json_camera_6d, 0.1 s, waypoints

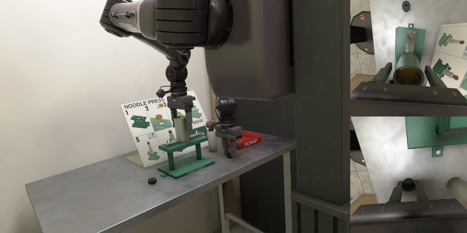R 232 157 1126, 11 97 20, -57 -10 81, 29. L 28 37 1054, 11 97 20, -58 -10 81, 82. Base. Camera 421, -11 -97 -20
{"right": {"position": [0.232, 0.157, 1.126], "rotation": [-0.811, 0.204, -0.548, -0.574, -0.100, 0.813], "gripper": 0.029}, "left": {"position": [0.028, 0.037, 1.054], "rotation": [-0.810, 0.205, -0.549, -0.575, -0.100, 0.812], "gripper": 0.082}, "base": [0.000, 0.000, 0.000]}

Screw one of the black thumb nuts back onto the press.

{"right": {"position": [0.230, 0.138, 1.122], "rotation": [-0.811, 0.205, -0.548, -0.574, -0.095, 0.813], "gripper": 0.015}, "left": {"position": [0.026, 0.018, 1.050], "rotation": [-0.803, 0.211, -0.558, -0.586, -0.101, 0.804], "gripper": 0.082}, "base": [0.001, 0.000, 0.000]}
